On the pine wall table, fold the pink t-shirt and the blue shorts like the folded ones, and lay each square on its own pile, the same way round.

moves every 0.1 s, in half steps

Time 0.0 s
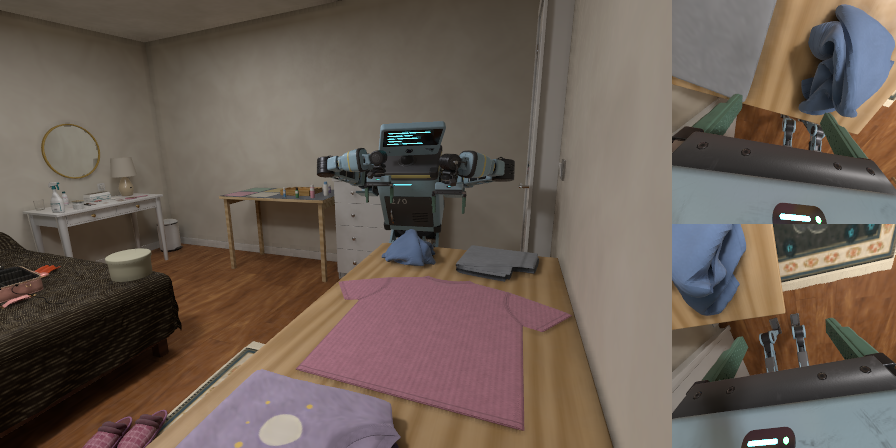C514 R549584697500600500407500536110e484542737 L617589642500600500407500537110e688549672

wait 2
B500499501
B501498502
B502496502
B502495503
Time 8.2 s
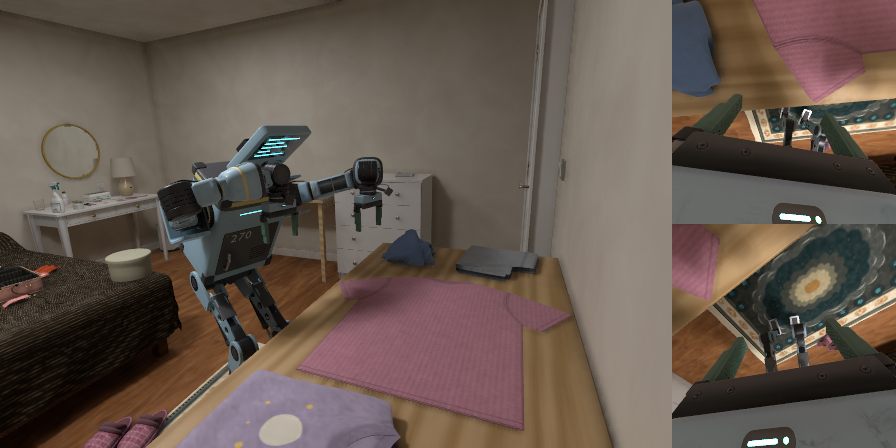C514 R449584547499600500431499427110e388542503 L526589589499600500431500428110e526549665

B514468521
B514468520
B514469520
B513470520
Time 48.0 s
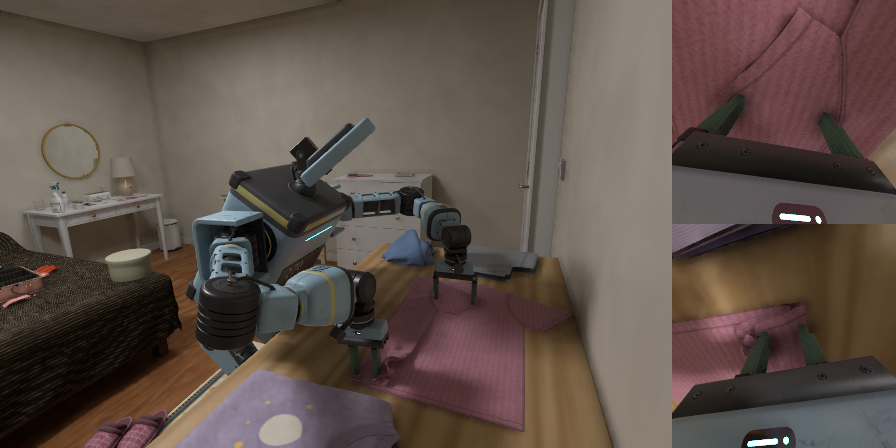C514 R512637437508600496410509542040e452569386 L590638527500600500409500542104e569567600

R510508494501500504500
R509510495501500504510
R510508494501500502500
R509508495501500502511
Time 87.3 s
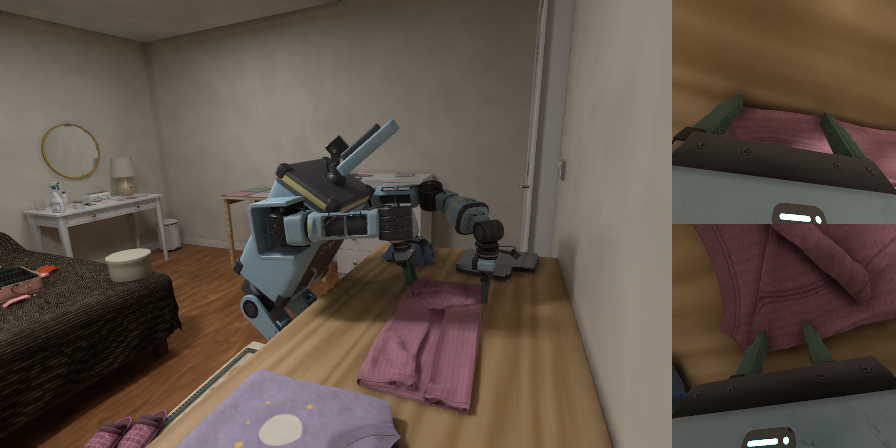C514 R564635565523597489458500409049e538563497 L616636531500600500458500409109e588562601

R499480498 L499480498
R499478496 L499480498
R499480496 L499482498
R499482498500500500503 L499482496
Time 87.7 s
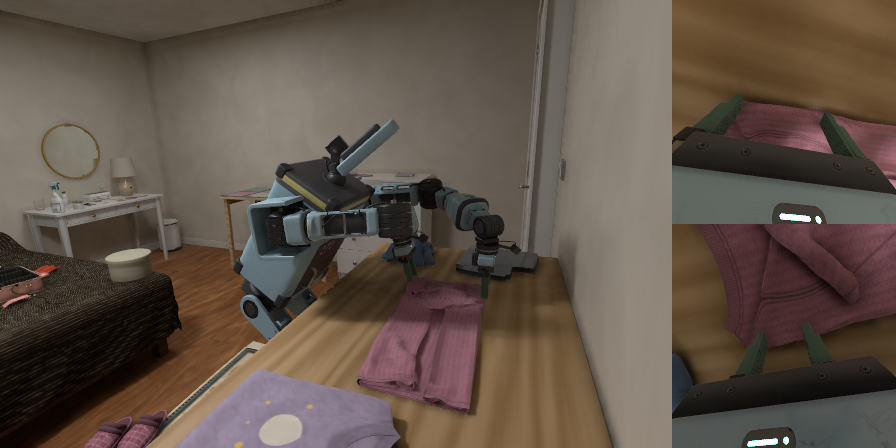C514 R564630564523597489458500409049e537560496 L616631531500600500458500409109e588560601

R499486496 L499486496
R498490494500500500507 L498490494499500498500
R495494487 L495496491498500494500
R491496476501500502507 L491498486497500493500
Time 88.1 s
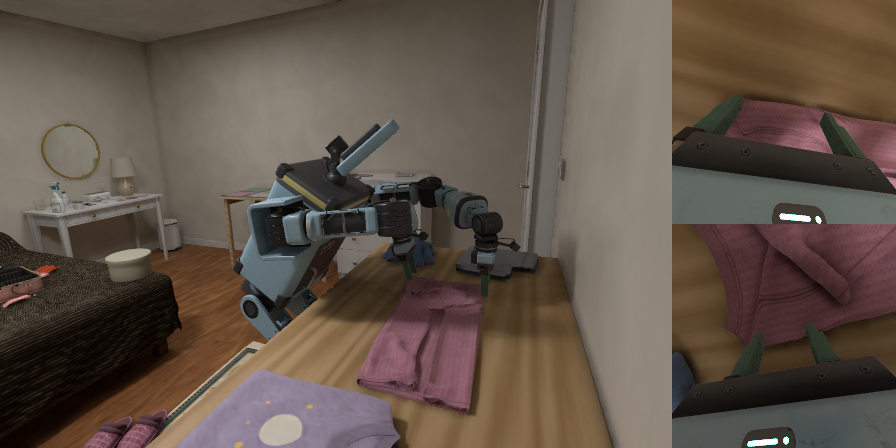C514 R563628562523597489458500409064e536559494 L615630529502600499458500409109e588559601

R487498460 L486498480496500491500
R483498444501500502507 L482496470496500491500
R477498429 L475498463495500491500
R473498418501500502507 L473498457494500490500e487486473
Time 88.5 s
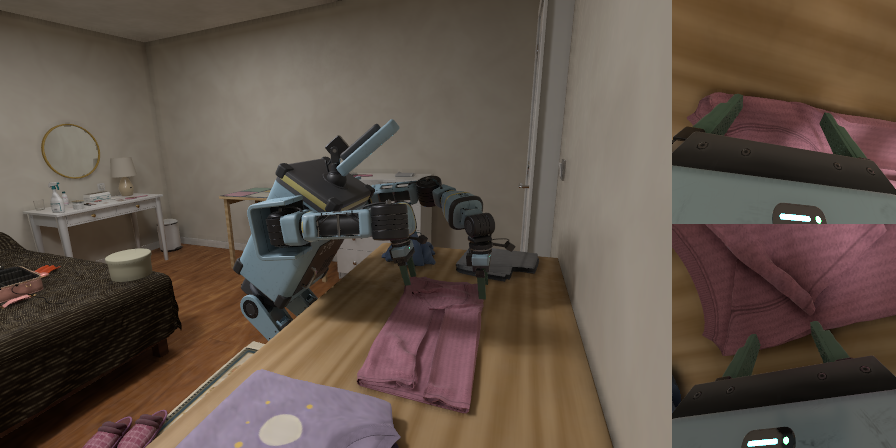C514 R559628549522597490458500409078e532558483 L611629522509599495458499409109e587558599

R471498408 L469498454496500489500
R468498401501500502508 L466498451496500489500
R467498397e430488411 L465498447494500490500
R469500396501500502507 L465498447494502490500
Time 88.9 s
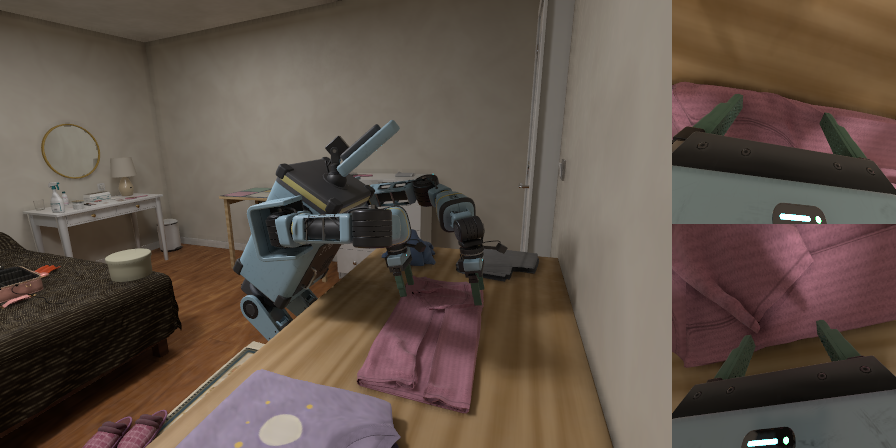C514 R552627528521597491458500409093e518557464 L603628512517598491458500409109e583556592

R470500400 L466498451496502489500
R472500406499502503507 L467500453496500491500
R474500416 L470500456495500491500
R478500427501500502507 L473500463494500490500e478494470
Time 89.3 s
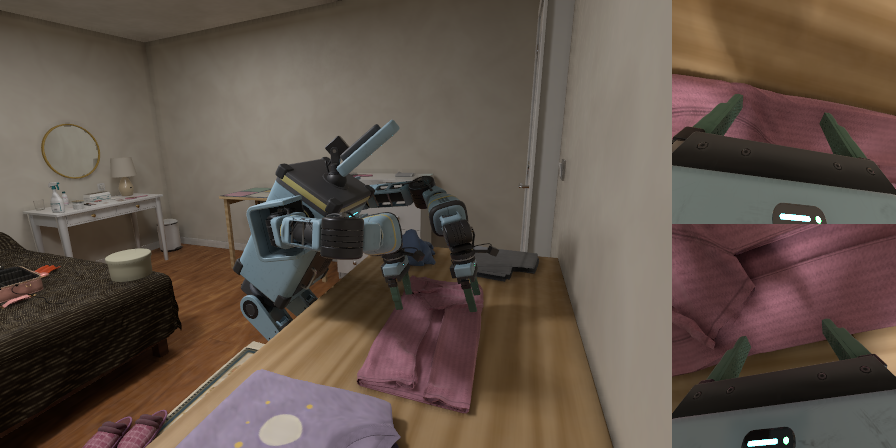C514 R546627508520598491457500410107e500557448 L596628502524596488457500410109e578556584

R484500442501500502500 L478500472496500489500e479490474
R490500457 L482500477496500491500
R496502474 L490502485495500493500
R499504485 L495504491
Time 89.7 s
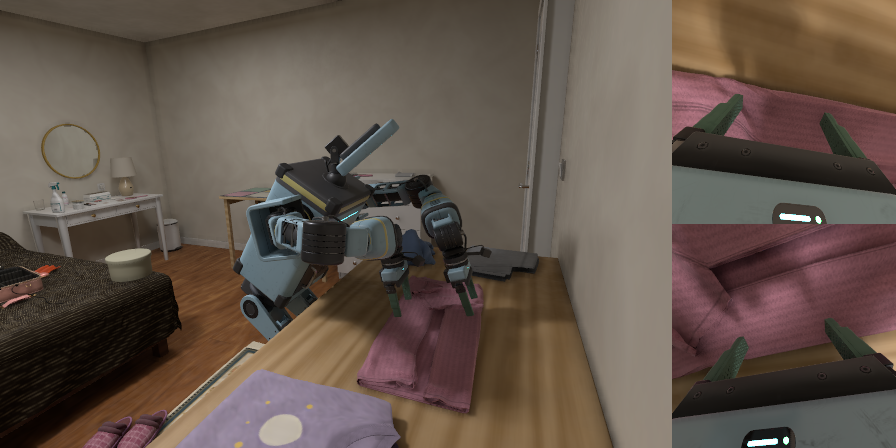C514 R544627500519598491457500410108e490558443 L593629498530594485457500410109e574555580

R500508489 L495508493499500498500
R501514491501500502500 L495512493
R502520493 L496518495
R500520496 L497518497
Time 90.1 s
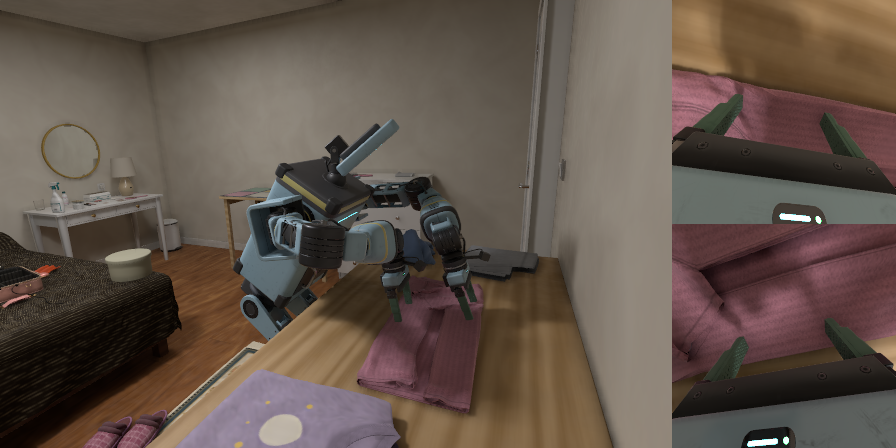C514 R544631498518598491457500410108e489560442 L592632496531594485457500410109e573556578

R500520496 L497520497
R500522496 L497518497
R501520497 L499518498
R499518498 L500518500
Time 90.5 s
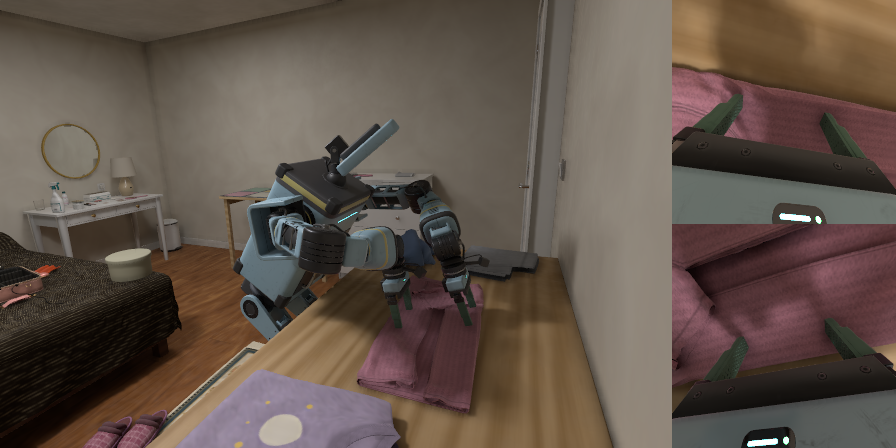C514 R544635497518598491457500410108e489562442 L592636496531594485457500409109e573559577

R500516500 L500516500
R500514500e502500499 L499512498
R500508500 L500508500
hold
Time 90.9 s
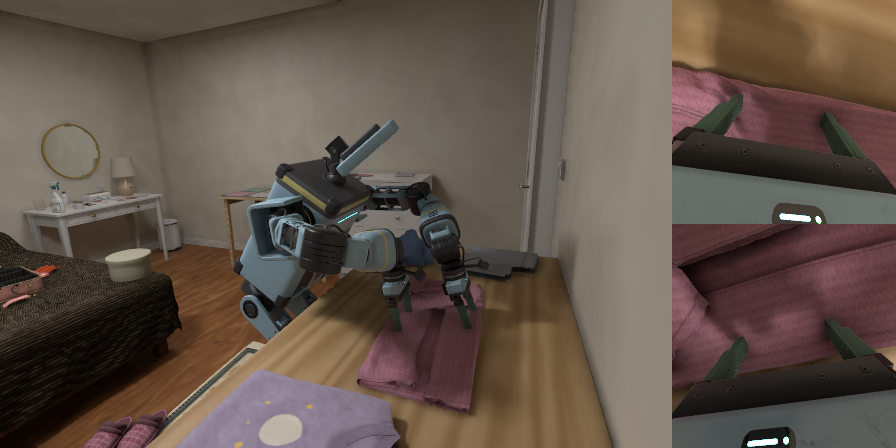C514 R544637497519598491457500410108e489563442 L592637496531594485458500409109e573561577

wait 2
L500506500
R498504501 L500508500
R496504501
R494504502 L500510500
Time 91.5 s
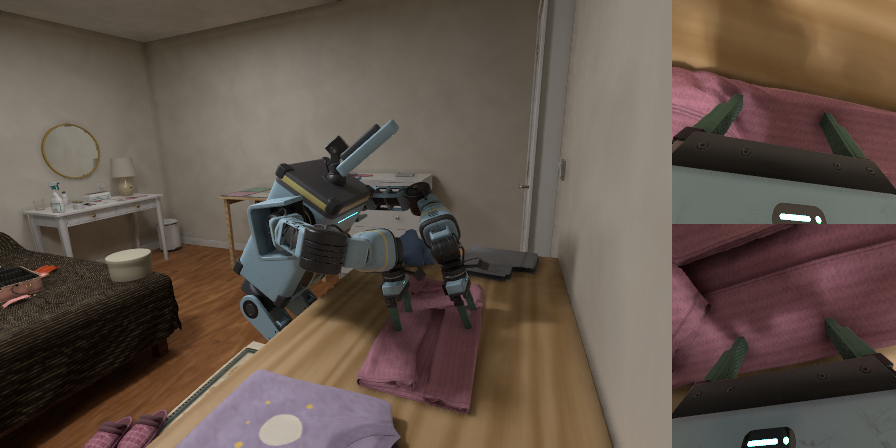C514 R544637497519598491457500410108e489563442 L592637496531594485458500409109e573561577

R491504504
R487504505
R485504506
R483504506
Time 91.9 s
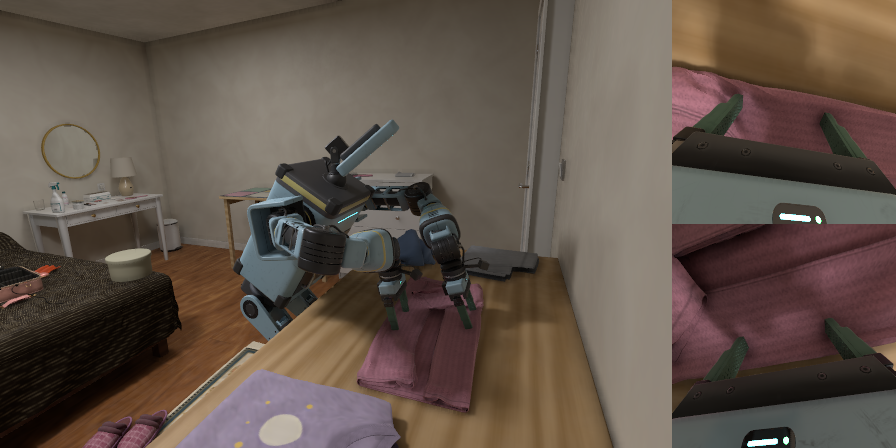C514 R542637498519598491458500409108e489563442 L592638496531594485458500409109e573561577

R482504509
R480504510
R478504510
R476504509
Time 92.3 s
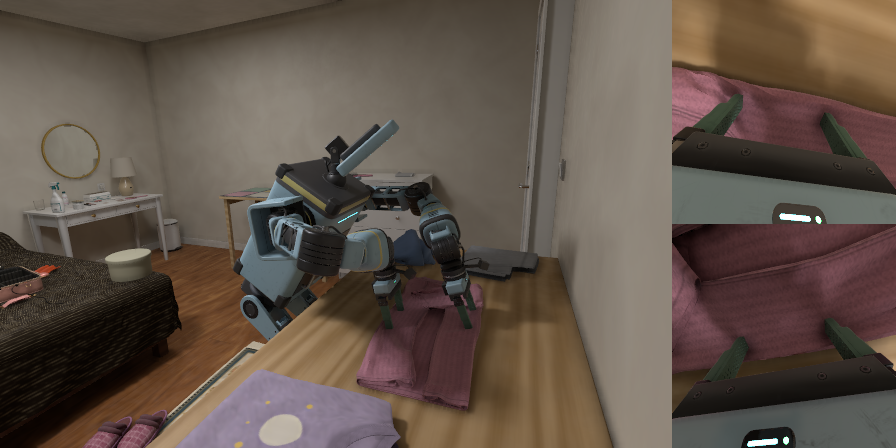C514 R538637501519598491458500409107e488563442 L592638496531594485458500409109e573561577

R476504509
R478504509
R482504509
R484504508
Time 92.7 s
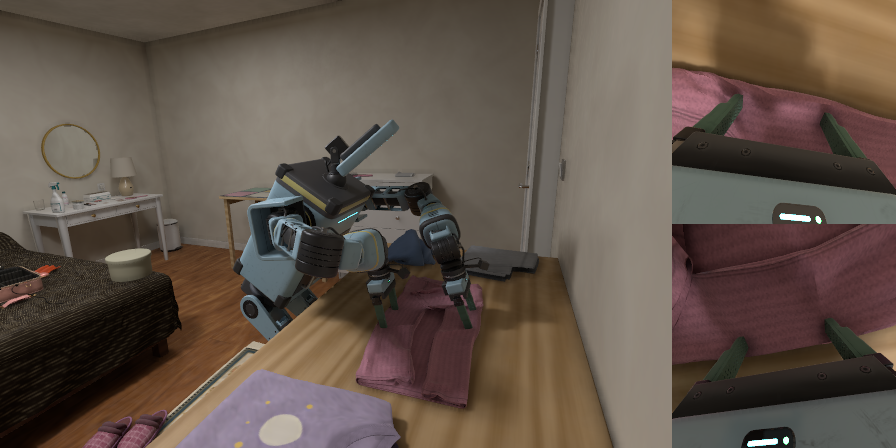C514 R534637502519598491458500409107e487564441 L592638496531594485458500409109e573561577

R489504504
hold
hold
hold
R496498500 L500502500e497494497
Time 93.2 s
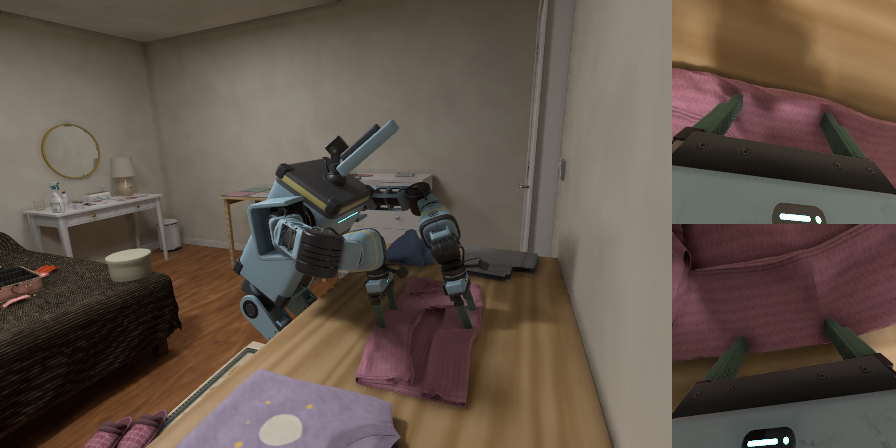C514 R533637503519598491458500409107e487564441 L592637496531594485458500409109e573561577

R496490501 L500494500
R500484500 L500486500
R503482501 L501478502
R501480504 L501474504
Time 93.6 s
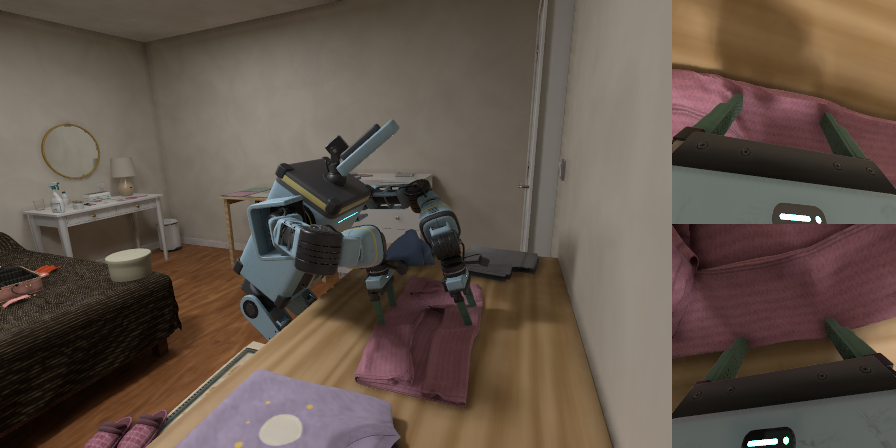C514 R533634503519598491457500410108e487562441 L592634496531594485457500410109e573558577

R502478506 L502474506
R505476507e508478505 L503472507501500502500
R506474510500500500488 L505472509501500504488
R513472523 L510472520503500507500
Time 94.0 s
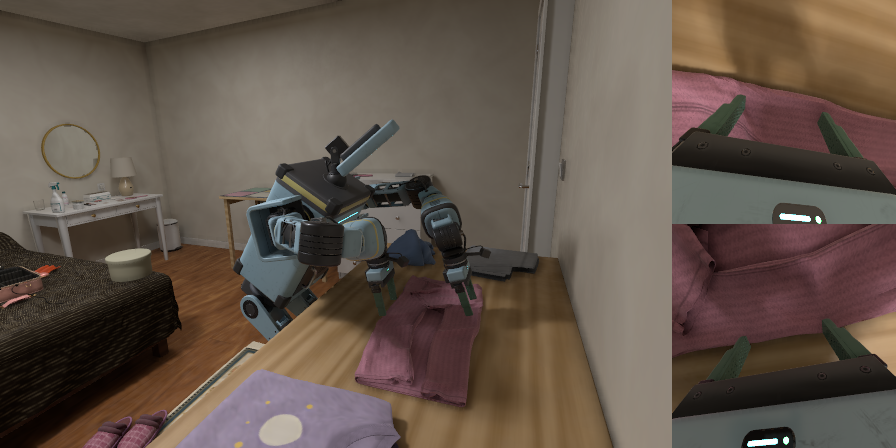C514 R534628505519598491457500410096e488558442 L592628498529595486457500410097e574555579

R521472537500500500484 L517470532504500509484
R532470554 L526468546504500511500e523474538
R540468570500500500489 L530470557506500510488e527476548
R547470583 L534472566506500510500e532482554
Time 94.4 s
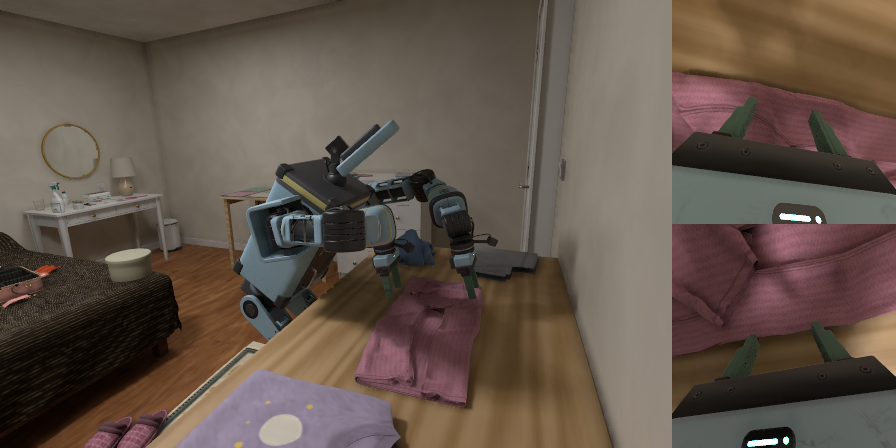C514 R541621518519598491457500410074e501554450 L598621508522597490457500410074e579550588

R549474588500500500489 L535474570507500512489e530484561
R548480591 L535480570505500513500e529490559
R544484588500500500494 L533484569504500511494e527492558
R542490580 L531492563506500510500e520496552
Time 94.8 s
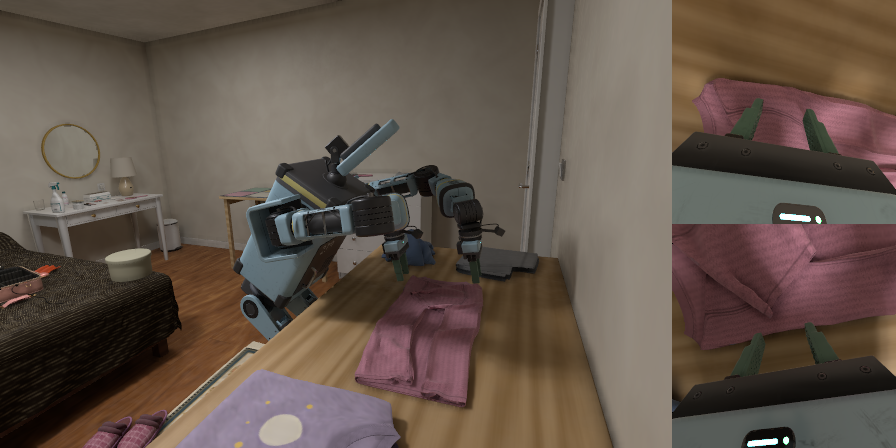C514 R551617537518598491457499410057e519550466 L606617523514599493457499410057e586548601

R537498574503500501495 L526498556505500509495e516498541
R533502569 L524502551505498509500
R531500565500500500496 L522500547503498507496
R530502561500500500500 L519504544503500507500
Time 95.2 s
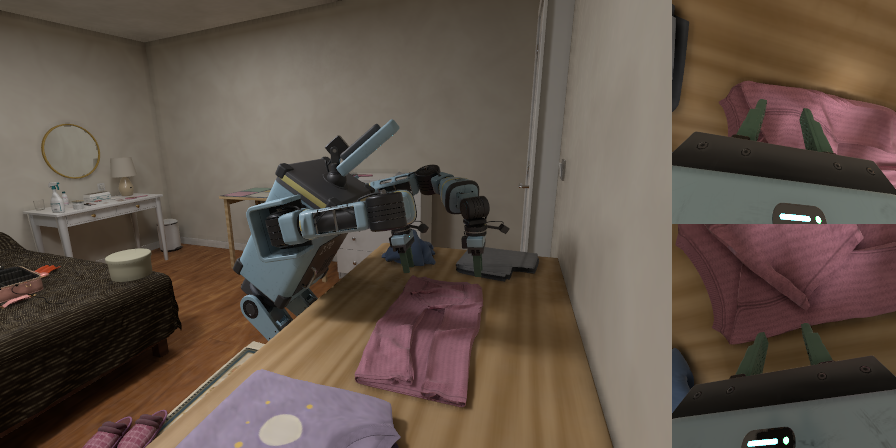C514 R558617552517598491457499410048e529551481 L611617534508600496458499409048e589548609

R527504558501498502497 L519504544505500507497
R525506555 L520504540505500507500
R524504551503500501497 L517506534502500506497
R522506545 L514508531502500506500
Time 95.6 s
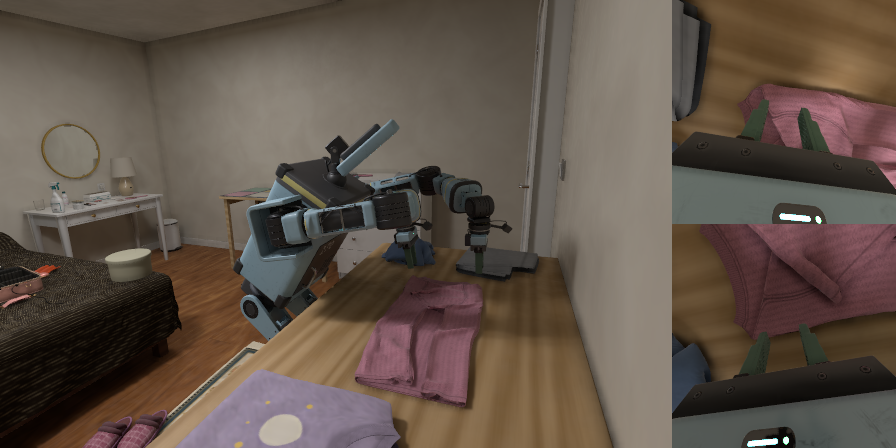C514 R564618564516598492457500410042e535553492 L615618542503600498457500409042e591550616

R520506540e512504538 L513506529502500506500
R518506536e510498537 L511506524501500504500
R515506528500500500500 L510506520501500504500
R508504516 L504504511
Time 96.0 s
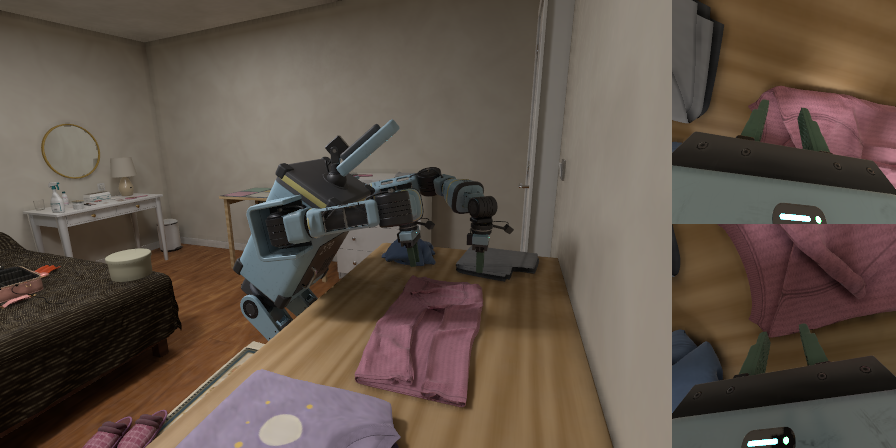C514 R567620571516598492457500410042e537553500 L617620547500600499458499409042e592551619

R502502506500500500497
R498500501500500500497 L500500500
hold
hold
L500500500
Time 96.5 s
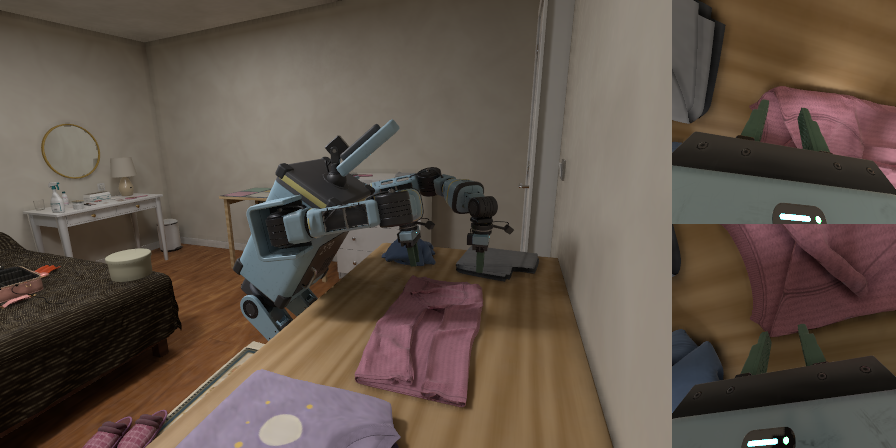C514 R567620571516598492457500410039e537554501 L617620547500600500457499409042e592551620

hold
hold
R503508503501500504500 L499508503500500500497e500498500
R505518507504500505500 L498516505500500500496e501500502
R505526509505500507500 L498524505e503508501
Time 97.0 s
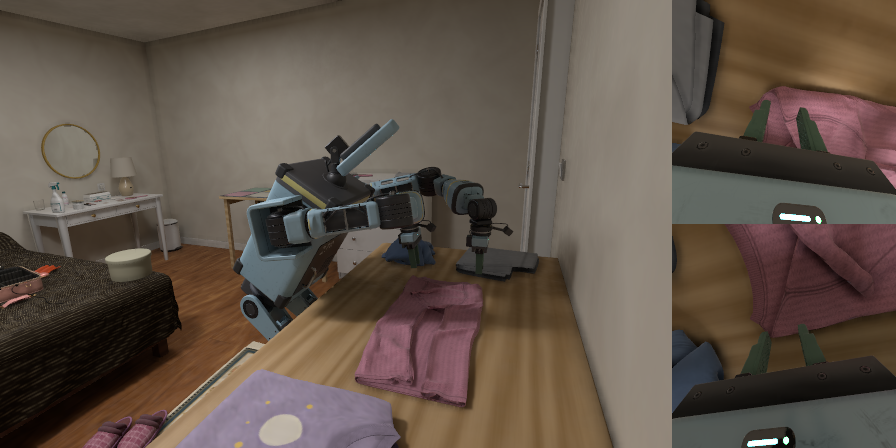C514 R568622572513599494457500410039e538555502 L617622548500600500457500409038e592551620

R505528509504500509497 L498528507e503510503
R505530509504500511500 L497530508
R505532509506500510496 L497532508500500500496
R503534507507500512500 L496536506
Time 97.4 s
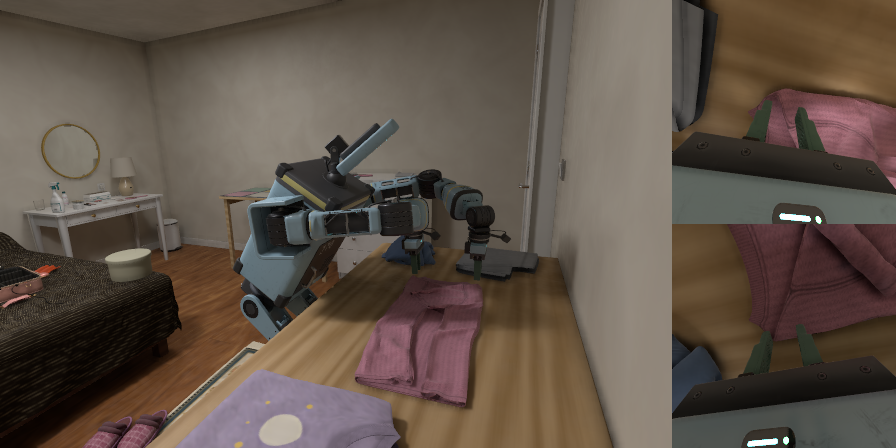C514 R569629574505600498457500410034e539561503 L616629550500600500457500410034e593554621

R502532506505500513500 L499532503
R501530502503500507500 L501532502
R500528500 L500530500
R500524500 L500526500
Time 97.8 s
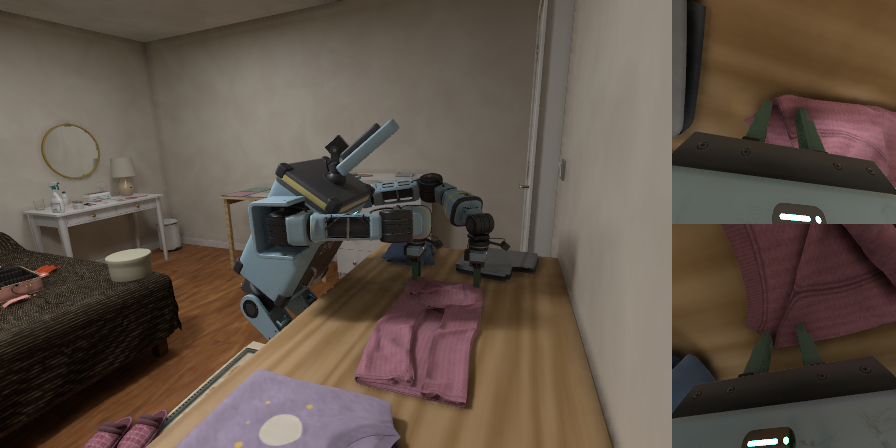C514 R569635574500600500457500410034e539566504 L616635550500600500457500409034e593558620

R500520500 L500522500
R500516500 L500518500
R500512500 L500514500
L500508500
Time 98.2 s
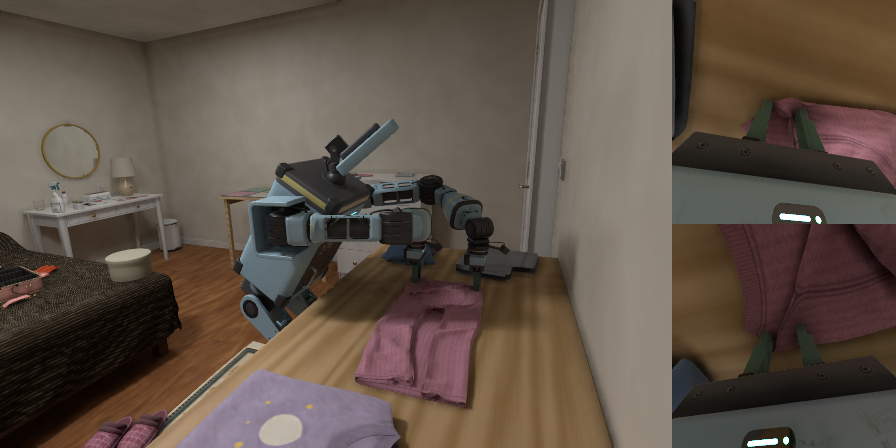C514 R569637574500600500457500410034e539568504 L616638550500600500458499409034e593560620

R500510500
hold
hold
R500508500503500501492 L500506500502500499493
R500506500503500501490 L500506500502500499490
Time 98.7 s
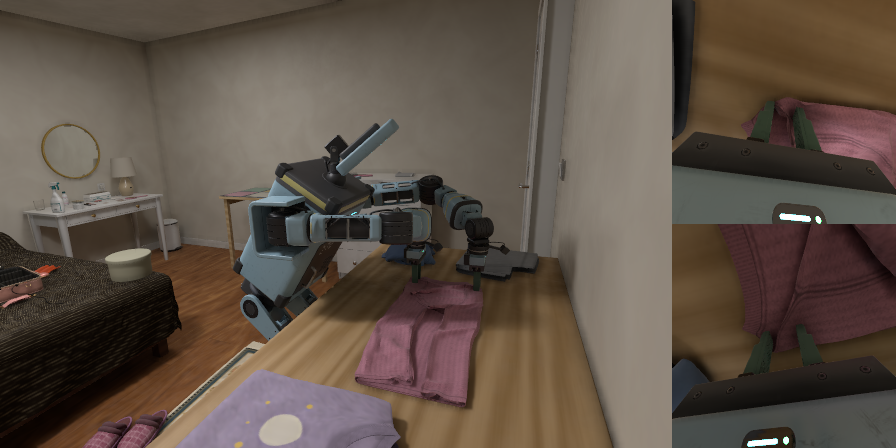C514 R569637574500600500457500410027e539568504 L616638549500600500458500409024e593560620

L501506502502500499493
R500506500500500500497
hold
R501506502502500499493 L501506504500500500495
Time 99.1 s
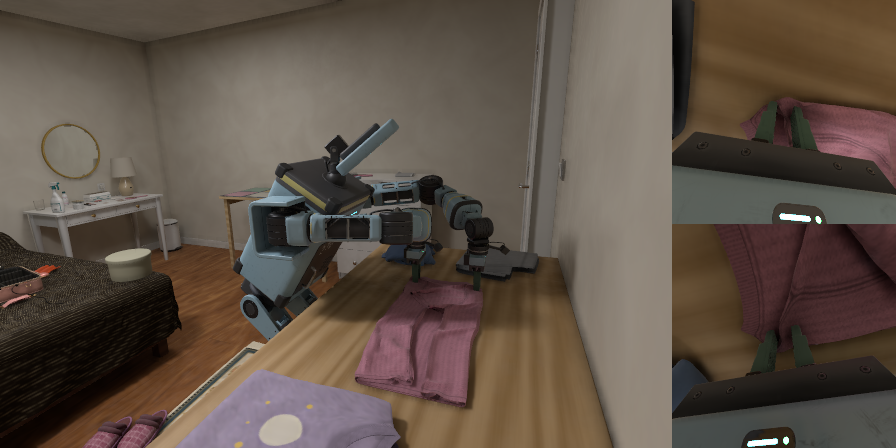C514 R569637574500600499457499410016e539568504 L616638549500600500458500409017e593560620

hold
hold
R501508502500500500495 L501506504503500501493
hold
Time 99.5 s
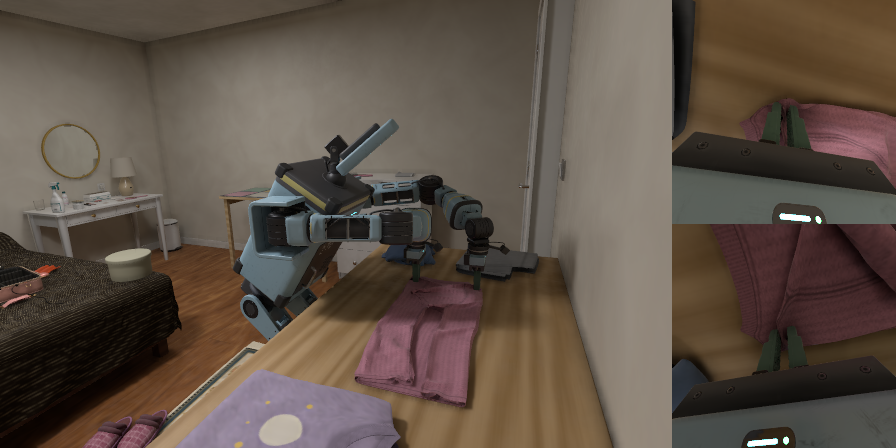C514 R569637574500600499457499410011e539568504 L616638549500600500458500409010e593560620

L501506502
hold
R500506500502498499495 L501506502500500500497
hold
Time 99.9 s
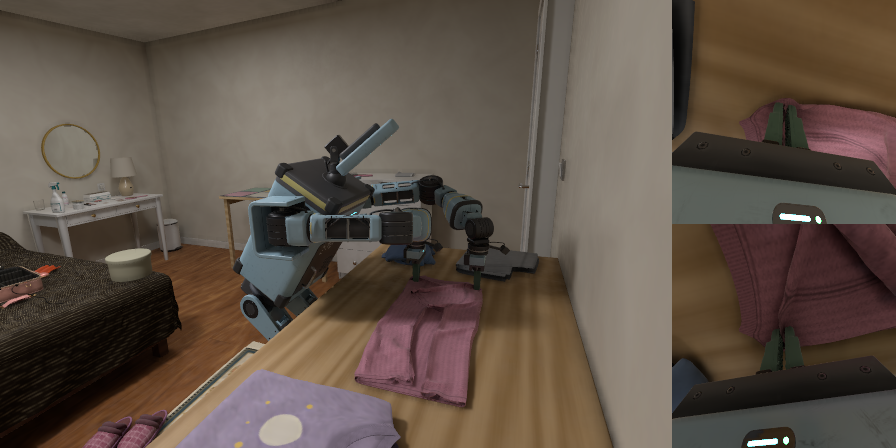C514 R569637574500600500458500409005e539568504 L616638549500600499458499409006e593560620

hold
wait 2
R501508502501500502490
hold
R501506502500500500500
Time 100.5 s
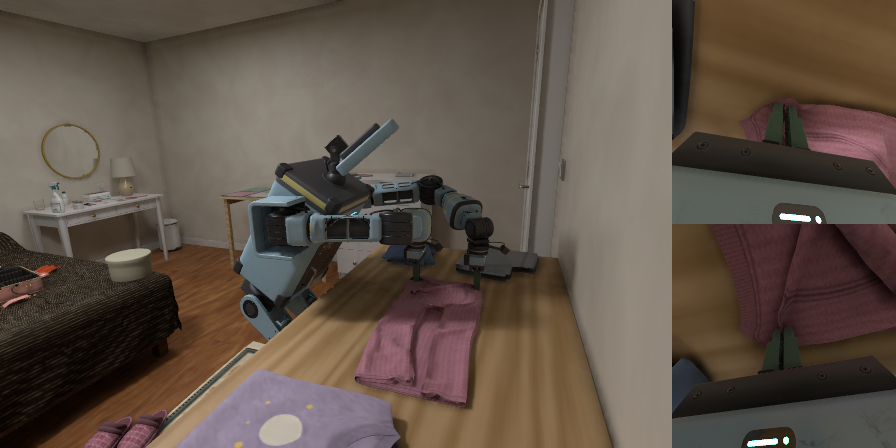C514 R569637574500600500458500409002e539568504 L616638549500600499458499409006e593560620

hold
hold
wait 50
R503500501502500499500 L502498506502500499500
R504490505 L503490507504500499500
